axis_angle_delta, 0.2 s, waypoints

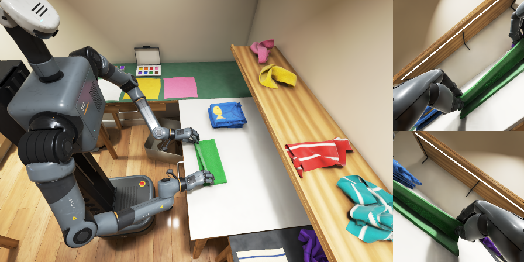R 575 -171 835, 70 9 -71, 70 9 71, 0, tips 16 49 122, 25 62 124, 6 63 125, -13 56 121. L 550 69 834, 70 -4 -71, -71 4 -70, 0, tips 15 -40 124, 24 -50 125, 6 -51 125, -13 -48 121. Base. Camera 413 -574 1721, 13 63 -77, 99 -14 5

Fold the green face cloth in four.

right position: 0.5 0.0 0.8; thumb: 0.3 0.4 -0.5; index: 0.0 -0.4 -0.2; middle: 0.0 0.0 -0.2; ring: -0.1 0.9 0.0
left position: 0.1 0.0 0.3; rotation: 0.77 -0.61 0.19 0.1; thumb: 0.4 -1.3 -0.8; index: 0.0 0.3 -0.4; middle: 0.0 -0.4 -0.2; ring: -0.2 -1.3 0.1
base: 0.0 0.0 0.0
